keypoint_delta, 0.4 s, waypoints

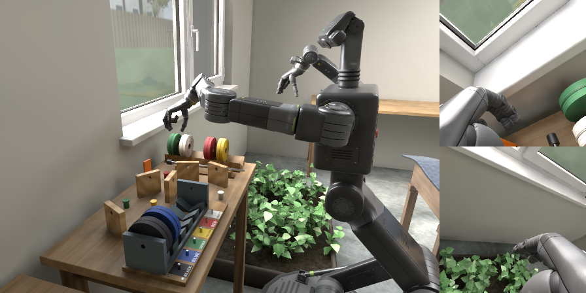R 354 230 1515, 0 100 0, -62 1 79, 96, tips 15 -12 123, 21 106 124, 4 106 125, -13 107 122, -28 104 102. L -182 338 1207, -8 100 -3, 99 8 -13, 36, tips 15 -21 124, 24 -72 126, 7 -73 126, -10 -40 66, -22 -39 60. Base. Camera 534, 0 33 94, 100 -1 0

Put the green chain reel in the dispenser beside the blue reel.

R502499499499501500499501500 L502499499495500500504500499t499500500i500500500m500500500r500500500l500500500 B545510442
